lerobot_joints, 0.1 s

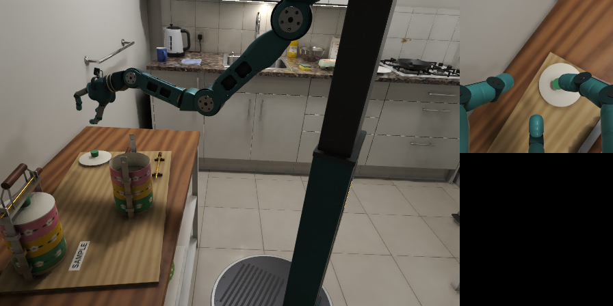R joints -14 35 71 18 -33 145, 738 174 223, 61 7 -79, -65 -54 -54, 58, tips 0 -38 153, 32 19 153, -32 19 152. Torso joints 732. Base. Camera -197 875 652, 40 -79 -48, -88 -47 5
{"j1.pos": -14.3, "j2.pos": 35.4, "j3.pos": 70.8, "j4.pos": 18.1, "j5.pos": -32.7, "j6.pos": 145.1, "grip.pos": 40, "thumb_x.pos": 0.0, "thumb_y.pos": -37.9, "thumb_z.pos": 152.9, "index_x.pos": 32.1, "index_y.pos": 18.5, "index_z.pos": 152.5, "middle_x.pos": -32.5, "middle_y.pos": 18.7, "middle_z.pos": 152.2, "t1.pos": 732.0, "forward.pos": 0.0, "left.pos": 0.0, "turn_left.pos": 0.0}

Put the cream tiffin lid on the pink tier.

{"j1.pos": -14.2, "j2.pos": 35.6, "j3.pos": 71.6, "j4.pos": 17.7, "j5.pos": -33.8, "j6.pos": 145.7, "grip.pos": 40, "thumb_x.pos": 0.0, "thumb_y.pos": -37.9, "thumb_z.pos": 153.0, "index_x.pos": 32.1, "index_y.pos": 19.2, "index_z.pos": 152.6, "middle_x.pos": -32.9, "middle_y.pos": 19.1, "middle_z.pos": 152.6, "t1.pos": 709.2, "forward.pos": 0.0, "left.pos": 0.0, "turn_left.pos": 0.0}
